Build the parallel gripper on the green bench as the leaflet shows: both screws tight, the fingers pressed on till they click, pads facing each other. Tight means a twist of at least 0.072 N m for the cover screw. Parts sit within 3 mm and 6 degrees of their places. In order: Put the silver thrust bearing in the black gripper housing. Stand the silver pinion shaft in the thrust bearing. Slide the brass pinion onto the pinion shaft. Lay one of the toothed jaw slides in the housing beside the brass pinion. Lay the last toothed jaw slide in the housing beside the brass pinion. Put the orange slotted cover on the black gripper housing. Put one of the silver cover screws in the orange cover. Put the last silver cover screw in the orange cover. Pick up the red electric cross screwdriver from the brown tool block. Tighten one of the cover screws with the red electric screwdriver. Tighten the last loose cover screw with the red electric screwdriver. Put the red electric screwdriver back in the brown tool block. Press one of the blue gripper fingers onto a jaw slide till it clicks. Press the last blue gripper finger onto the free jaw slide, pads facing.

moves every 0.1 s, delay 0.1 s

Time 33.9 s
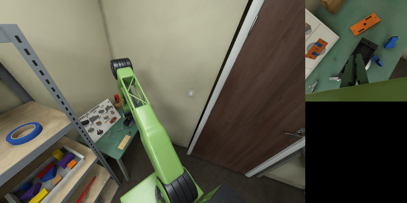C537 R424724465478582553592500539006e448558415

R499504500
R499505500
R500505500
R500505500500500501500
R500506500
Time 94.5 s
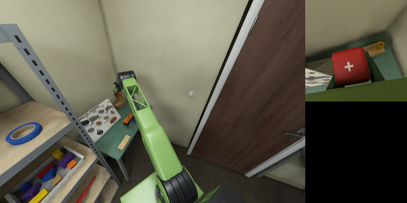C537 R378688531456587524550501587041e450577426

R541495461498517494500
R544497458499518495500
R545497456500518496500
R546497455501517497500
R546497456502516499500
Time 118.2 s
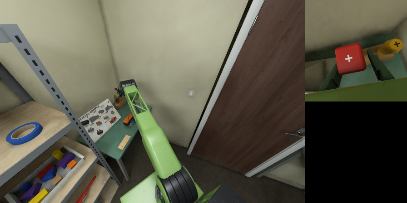C537 R373709538448583521539500592061e449601433

R514475494
R513474494
R513473493500500498500
R518478488501503495500
R523486482502506493495
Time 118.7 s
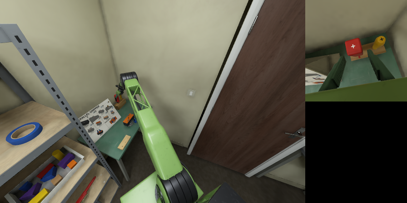C537 R381696533451584523540498591061e453582429

R531499472504509490500
R538509466505510487492
R537513465506509489500
R532513469506506492500
R531513470506505493496
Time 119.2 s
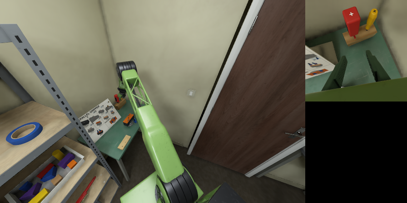C537 R399699517471588538552482583053e454562420

R535515466508505495500
R539516461509504497496
R536514465507503499500
R529512471505501501500
R524511476504501502500
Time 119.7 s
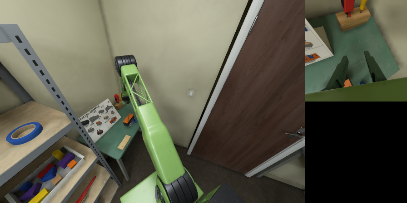C537 R416706499477583551556469576045e456553416

R525512472503501503497
R531515464503500506500
R535518459503500511496
R536522457501500515500
R534525457499500517494
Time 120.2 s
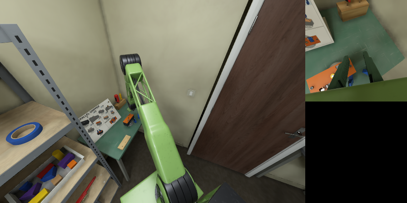C537 R433714480465575556562474574038e465554421

R532527459497501519500
R528527464496502519500
R521525472495502516500
R514520481496501512500
R507513490498500507500
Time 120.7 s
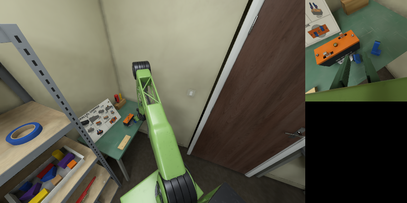C537 R446727463446565553568498573032e479570434

R503507497
hold
R500501500
hold
hold
hold
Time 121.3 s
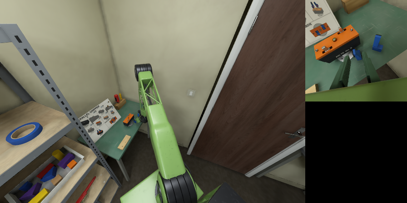C537 R447729462444564552568500573032e481573435

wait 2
R499504502
R497509503
R494517506
R492523508
R491527509
R491527508
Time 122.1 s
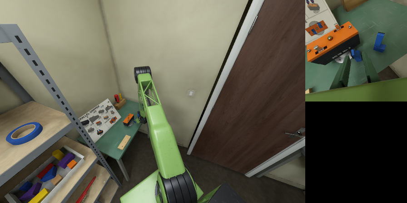C537 R444737464444564552568500573032e477582438

R493523507
R494517506
R496511503
R497507502
hold
